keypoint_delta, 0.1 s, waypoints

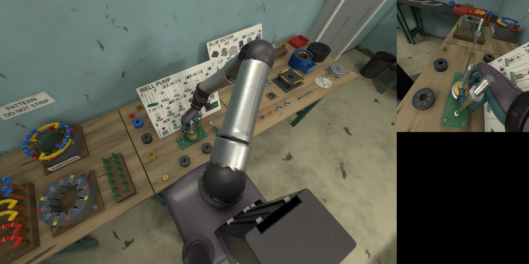R -35 765 432, 17 90 -41, -92 0 -38, 5, tips 18 32 106, 18 60 108, 7 45 63, -10 42 56, -22 41 51. Base. Head -31 60. Camera 834, 0 87 50, 100 0 0

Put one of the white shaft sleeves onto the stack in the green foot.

R501507500493499499503499502t500506497i501491495m500500500r499501500l501500501 B500500500 E501500
